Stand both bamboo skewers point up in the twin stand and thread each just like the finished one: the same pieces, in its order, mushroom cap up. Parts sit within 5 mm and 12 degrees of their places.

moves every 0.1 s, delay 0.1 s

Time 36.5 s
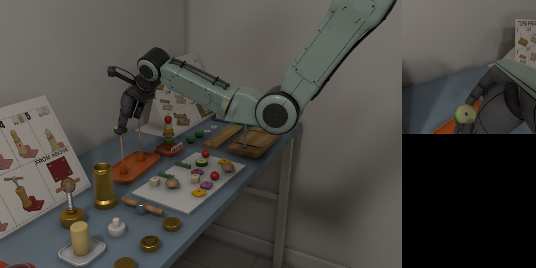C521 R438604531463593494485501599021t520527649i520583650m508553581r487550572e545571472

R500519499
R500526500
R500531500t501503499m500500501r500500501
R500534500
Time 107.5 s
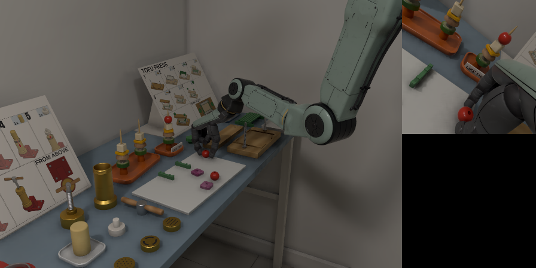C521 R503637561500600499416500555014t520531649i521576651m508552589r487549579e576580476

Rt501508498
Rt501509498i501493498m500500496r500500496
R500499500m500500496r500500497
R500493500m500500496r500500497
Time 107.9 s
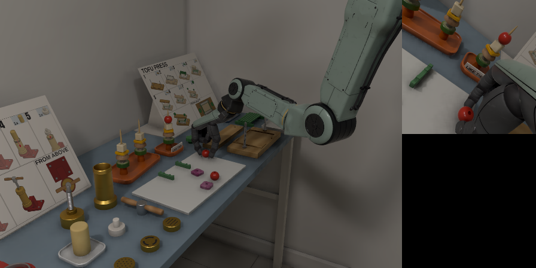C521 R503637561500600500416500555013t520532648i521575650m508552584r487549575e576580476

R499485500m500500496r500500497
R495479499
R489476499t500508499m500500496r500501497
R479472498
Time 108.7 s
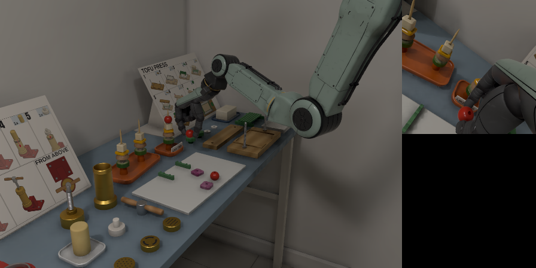C521 R484615559500600500417500555013t519532649i521575650m508554576r487550569e566576482

R454474499
R454476500
R455478500
R460481501
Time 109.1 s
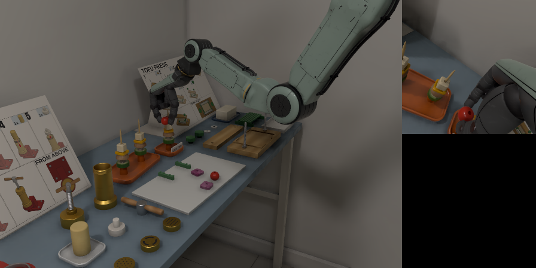C521 R464605559501600500417501555013t519532648i521575650m508554576r487551568e552569489

R467484502
R473487502
R479490501
R489495500
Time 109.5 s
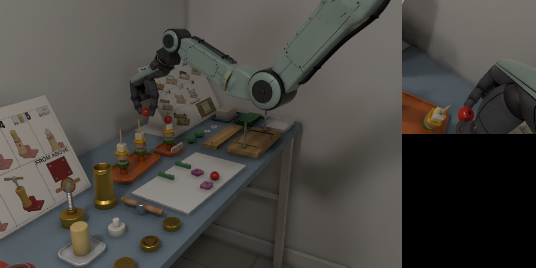C521 R451599560501600499417501555013t519532648i521575650m508554576r487551568e542562494

R497498500
R500500500
hold
R500500499
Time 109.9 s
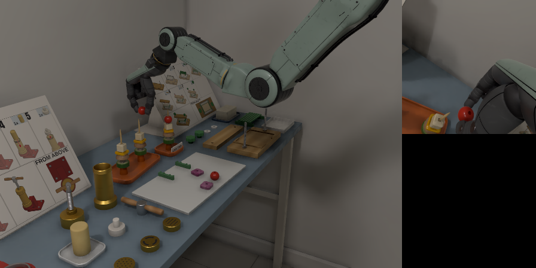C521 R450598560500600500417500555013t519532648i521575650m508554576r487551568e542562494

R497501493
R495502487
R495502486
R496501489
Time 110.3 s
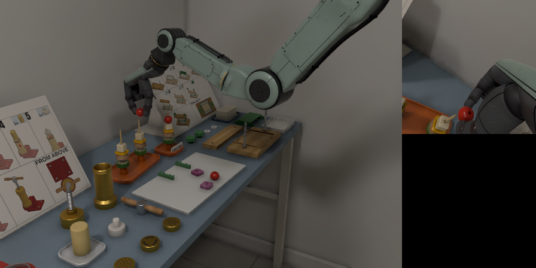C521 R448599555500600500417500555013t519532648i521575650m508554576r487551568e542563491

R497502495
R499503501
R499503503
R499503502
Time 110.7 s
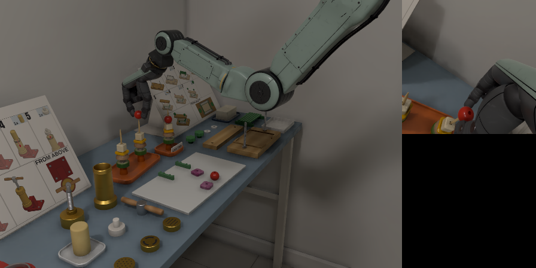C521 R448600555500600500417500555013t519532648i521575650m508554576r487551568e542563491

R500504501
R500504501
R500506501
R500509500
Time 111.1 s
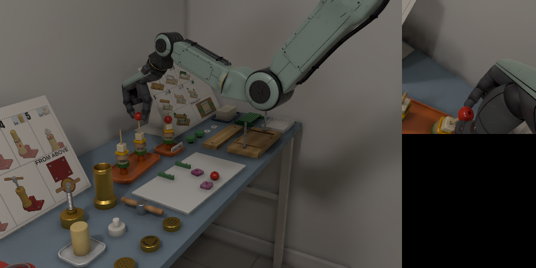C521 R448602555500600500417500555013t519532648i521575650m508554576r487551568e542563491

R500512499
R500513498
R501513499
R501513499t502508498r500501499
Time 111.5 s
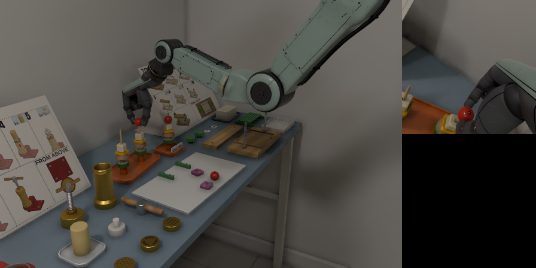C521 R448609555500600500417500555013t519532648i521575650m508554576r487551568e543564490

R500513500
R500510500
R500505500
hold
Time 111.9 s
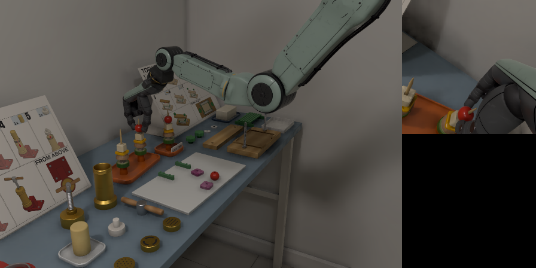C521 R448612555500600500417500555013t520532648i521575650m508554576r487552567e543564490

hold
R500501500t501506499i501494499
R500502500t500502500i500498500
Rt500499500i500500499
Ri500501500
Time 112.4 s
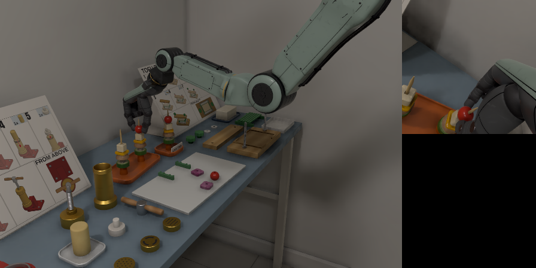C521 R448613555500600500417500555014t520531649i521576650m508554576r487552567e543564490

Rt500499500i500501500
Rt500499500i500501500
Rt500497500i499503500
Rt500494500i499508500m500499503r500499504
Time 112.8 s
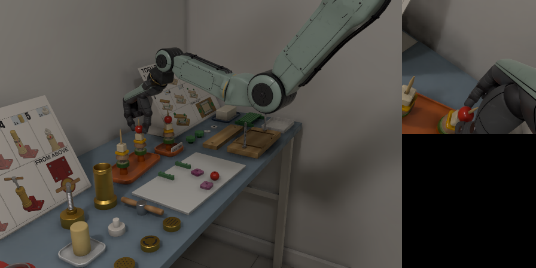C521 R448613555500600500417500555017t520530649i521578650m508554576r487552567e543564490

Rt500494500i499509500m500499507r500497507
R503498503t500499500i500503500m500500507r500497508
R510495511t500498500i500503500m500500507r500498507
R519494513t500496500i500504500m500500507r500500505
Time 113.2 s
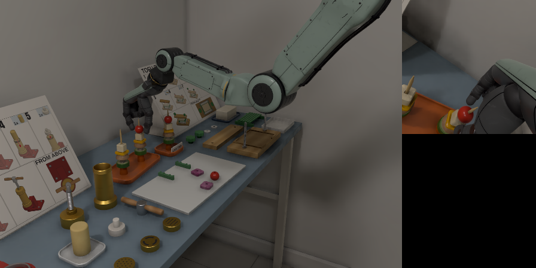C521 R450612557500600500416500555025t520525649i520585650m508553583r487548576e544565491

R527496507t500497500m500500503
R533501497m499500503r500500502
R538506486m499500502
R541510478m500500502
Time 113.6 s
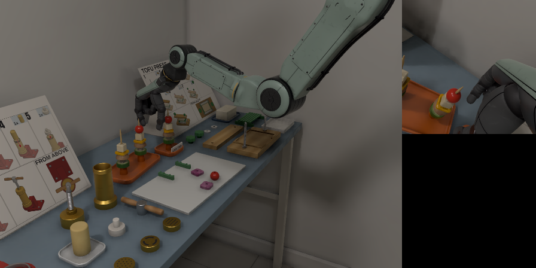C521 R462611558500600500417500555029t520522649i520590650m508553588r487549579e554571486

R541512475
R541513474
R539513473
R538513472
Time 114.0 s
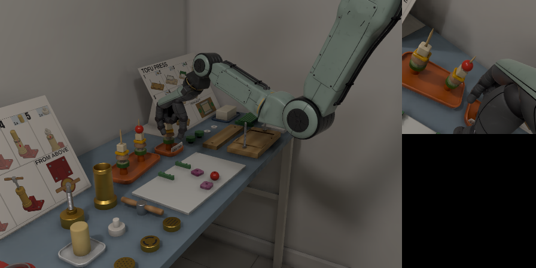C521 R480616546499600500417499555030t520522649i520590650m508553589r487548579e570580473

R538513471
R537514470
R536514471
R532513474
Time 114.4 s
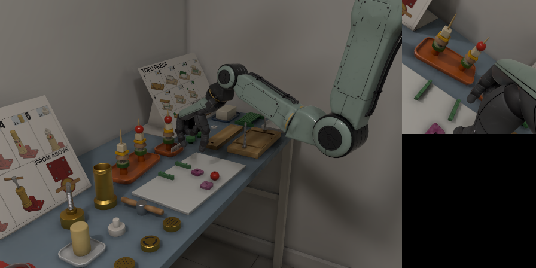C521 R496622533499600500417499555030t520522649i520590650m508553589r487548579e585583458

R526511478
R522509481
R518508484
R513506489
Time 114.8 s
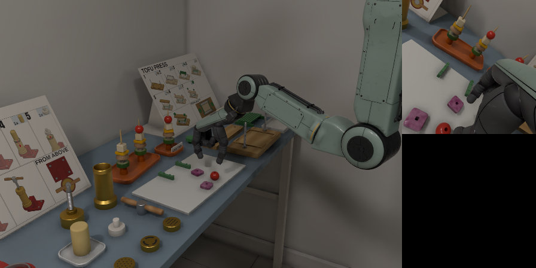C521 R509627523500600500417500555030t520522649i520590650m508553589r487548579e594583448

R506503495
R501500499
hold
hold
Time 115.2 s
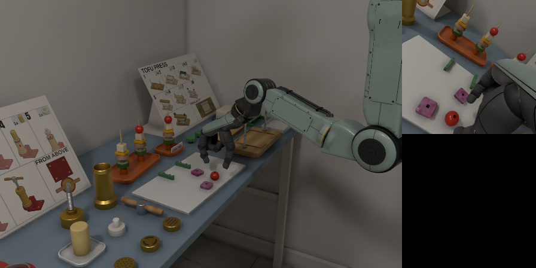C521 R510627522500600500417500555030t520522649i520590650m508553589r487548579e596583447

R498508497t500503500i500497500
R497515495t500505500i500495500
R497517496i500495500
R498516498t500504500i500495500
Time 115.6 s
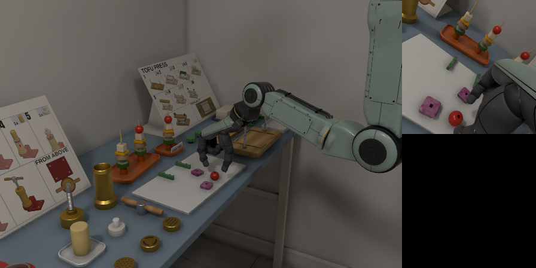C521 R509632520500600500416500555025t520526649i520586650m508553589r487548579e596583446

R500514499t500503500i500495500
R500511499t499503500i500495500
R500506499t500504500i501494500
R500502500t500504500i501494500
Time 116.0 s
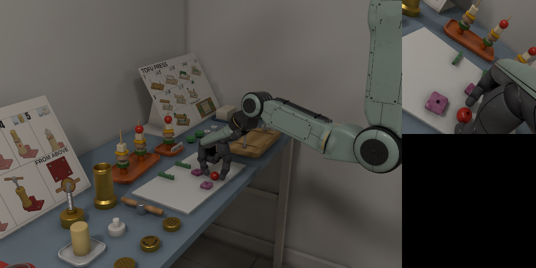C521 R509637520500600500417500555017t519530649i520580650m508553589r487548579e597583446

Rt500504500i500494500
Rt500504500i500494500
Rt500502499i500497499
Rt500506499i501494498m500500497r500500497
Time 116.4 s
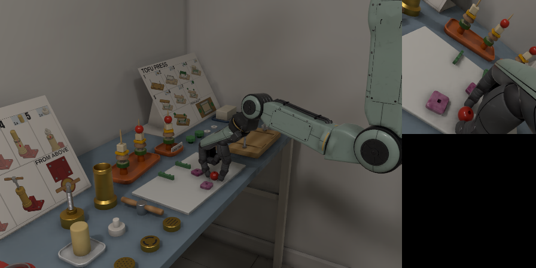C521 R509637520500600500417500555013t520532649i521576651m508553589r487548579e597583446

Rt500507498i501493497m500500496r500500496
Rt500509498i501492498
R500498500t501509498m500500496r500500497
R500492500m500500496r500500497
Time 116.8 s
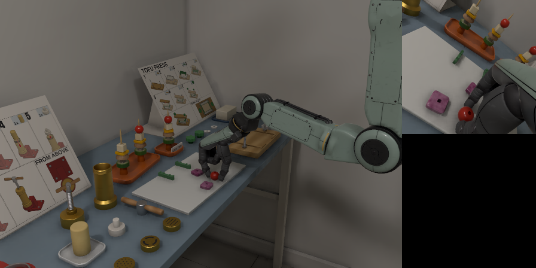C521 R509638520500600500417500555012t519532648i521575650m508553585r487548576e597583446

R499485500m500500496r500500497
R493479502m500500496r500501497
R486475504m500500496r500501497
R474473507
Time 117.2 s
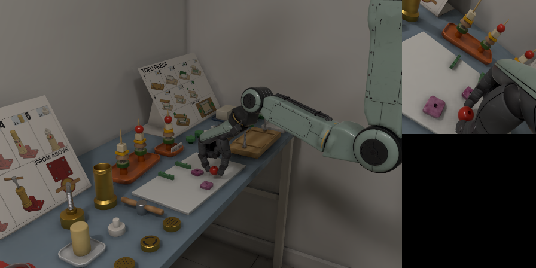C521 R507630520500600500417500555012t519532648i521575650m508553580r487549572e595583448

R463473510m500500497r500501497
R456474511
R452476512
R451478512m500501499r500502499
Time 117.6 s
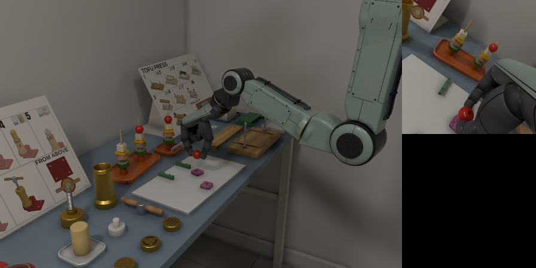C521 R487617526500600500417500555012t519532648i521575650m508553576r487550568e580583461

R452478511
R451479511
R450480511
R451480511
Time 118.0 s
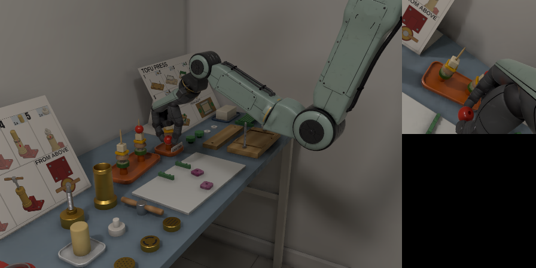C521 R465608531501600500417501555013t519532648i521575650m508554576r487552568e561577473

R452481511
R458484509
R466486507
R472488506
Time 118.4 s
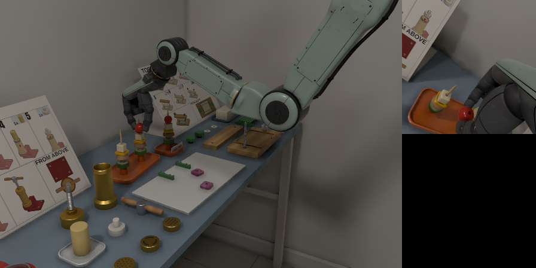C521 R448602534501600499417501555013t519532648i521575650m508554576r487552568e544569480

R478490505
R488495503
hold
R500500500
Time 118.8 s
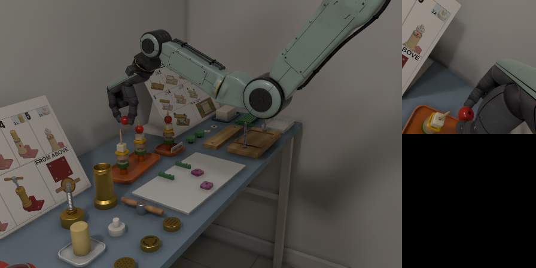C521 R440599536501600500416501555013t519532648i521575650m508554576r487552568e539565482

hold
R500500499
R497501493
R494502488
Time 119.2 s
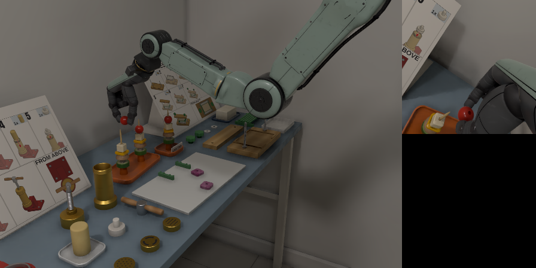C521 R440598536500600500417500555013t519532648i521575650m508554576r487552568e539565482

R494502487
R496501489
R497502495
R498503500
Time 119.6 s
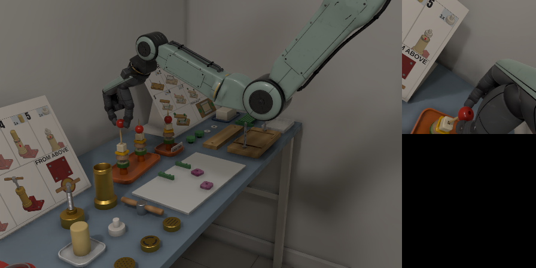C521 R438599531500600500417500555013t519532648i521575650m508554576r487552568e539566480

R499503502
R500503502
R500504502
R500505501
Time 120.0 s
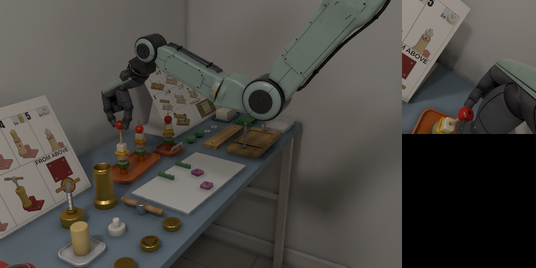C521 R437601532500600500417500555013t519532648i521575650m508554576r487552568e539566480

R500506500
R500509499
R500511499
R501513499
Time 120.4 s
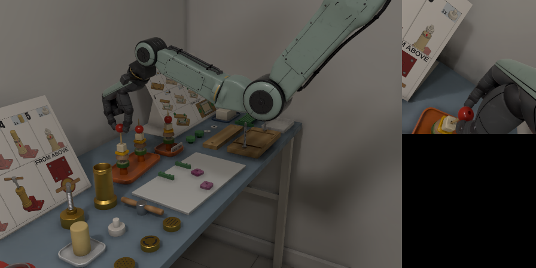C521 R437605531500600500417500555013t519532648i521575650m508554576r487552568e539566480

R501514499
R500514500
R499511500
R500509500
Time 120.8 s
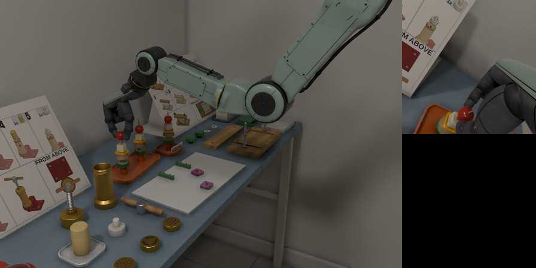C521 R437611531500600500417500555013t519532648i521575650m508554576r487552568e540567479

R500505500
hold
hold
hold
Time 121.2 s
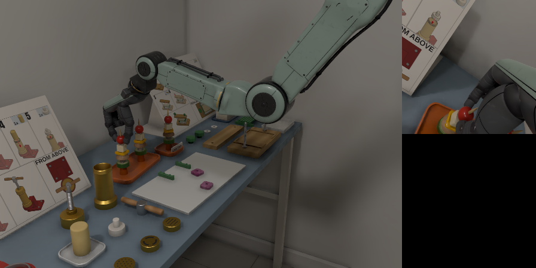C521 R437612531500600500417500555013t519532648i521575650m508554576r487552568e540567479

R500501500t501506499i501494499
R500502500t500502500i500498500
Rt500499500i500501500
hold
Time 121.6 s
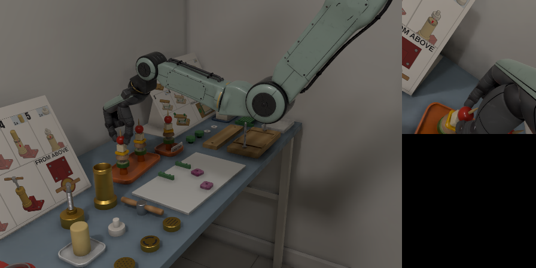C521 R437613531500600500417500555014t519532649i521576651m508554576r487552568e541567479

Rt500499500
Rt500499500i500501500
Rt500497500i499503500
Rt500493500i499509500m500499503r500498503
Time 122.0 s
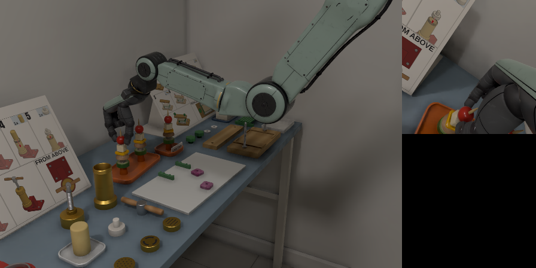C521 R437613531500600500417500555017t519530649i520578650m508554576r487552568e541567479

Rt500493500i499510500m500500505r500497507
R502495501t501500500i500502500m500499509r500497508
R504484503t500499500i500501500m499499509r500499507
R508474501t500496500i500503499m499500507r500500505
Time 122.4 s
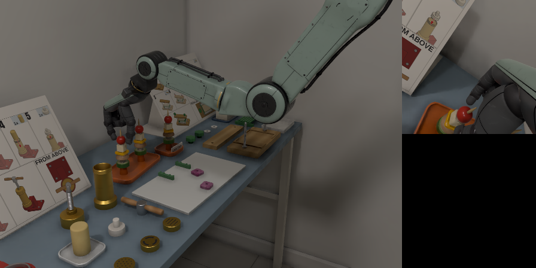C521 R438608532500600500416500555024t519525649i520585650m508552586r487549577e541567479

R513468497t500492500i500508499m500499504r500500503
R518469492t500494500m500500502
R520473488t500498500r500500501
R520478486
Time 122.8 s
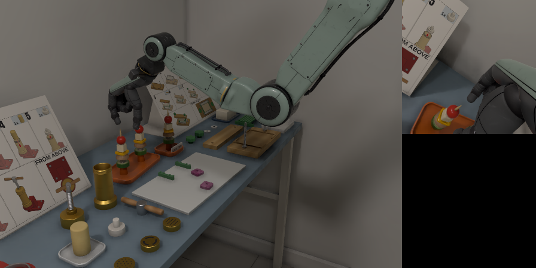C521 R445596529499600500417499555034t519519649i520592650m508552589r487549579e544569478

R517483487m500500501
R512489490
R506495495
hold
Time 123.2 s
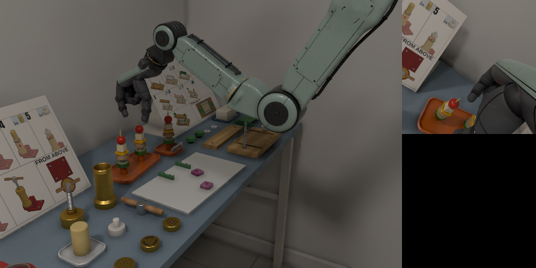C521 R451591524499600500417499555034t519519649i520593650m508552590r487549579e547571476

hold
hold
hold
hold
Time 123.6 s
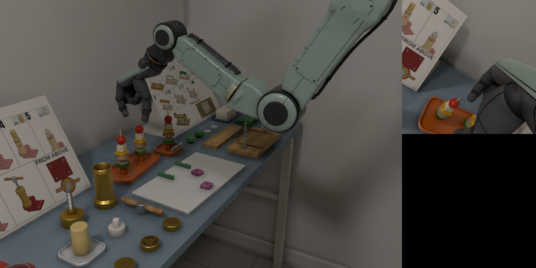C521 R451591524500600500417500555034t519519649i520593650m508552590r487549580e547571476

hold
hold
hold
hold
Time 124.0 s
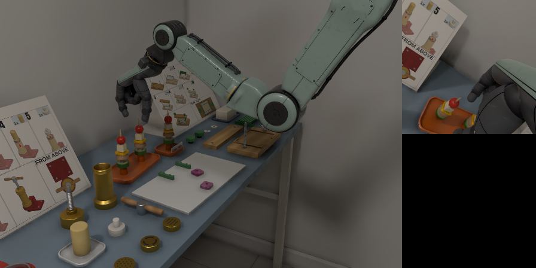C521 R451591524500600500417500555034t519519649i520593650m508552590r487549580e547571476

hold
hold
hold
hold
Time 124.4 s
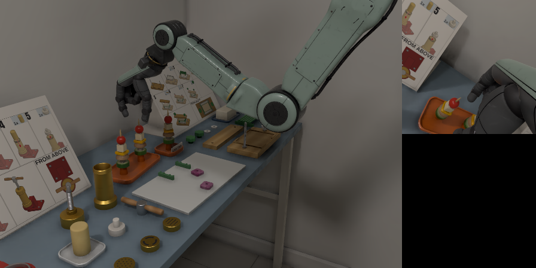C521 R451591524500600500417500555034t519519649i520593650m508552590r487549580e547571476

done
